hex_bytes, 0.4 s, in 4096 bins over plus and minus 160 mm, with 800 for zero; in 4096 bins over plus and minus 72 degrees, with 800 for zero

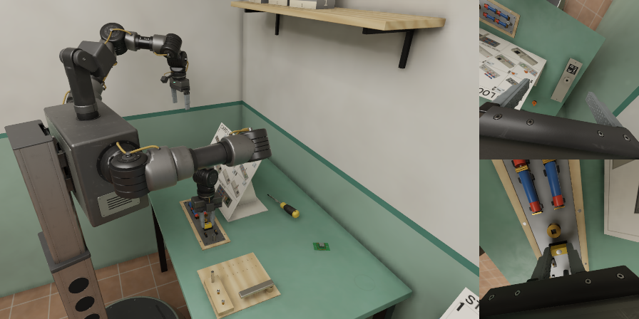R -123 843 1017, 0 100 -9, 91 3 41, 29. L -276 509 1488, 0 100 0, -62 0 79, 110. Base. Camera 874, 0 48 88, 100 -1 0

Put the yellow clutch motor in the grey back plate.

7DD7E48477D48607FEFED800800800800800800000800800800
